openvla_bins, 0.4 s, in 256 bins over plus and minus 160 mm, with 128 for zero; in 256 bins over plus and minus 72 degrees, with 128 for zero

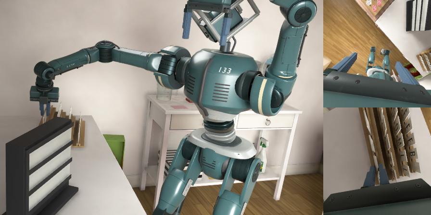R -499 21 1558, -17 80 58, 98 5 21, 12. L 118 -194 1011, -11 95 28, -79 -26 56, 110. Base. Camera 637, 11 -95 -28

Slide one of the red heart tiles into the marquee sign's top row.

128 125 127 128 128 128 1 128 128 128 128 128 128 255 128 128 128
